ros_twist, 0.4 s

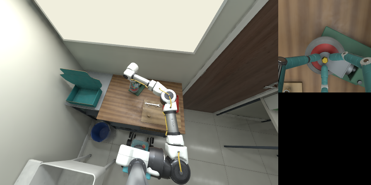R 627 192 101, 0 0 -100, 90 -44 -1, 22, tips 0 -17 200, 15 9 200, -15 8 199. Camera 108 13 969, 47 11 -87, 23 -97 0

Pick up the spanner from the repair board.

twist: {linear: {x: -0.014, y: -0.024, z: 0.081}, angular: {x: 0.00, y: -0.02, z: 0.40}}
gripper: {position: 0.025}
thumb: {thumb_x: 0.000, thumb_y: -0.006, thumb_z: 0.000}
index: {index_x: 0.004, index_y: -0.001, index_z: 0.000}
middle: {middle_x: -0.006, middle_y: 0.003, middle_z: 0.000}
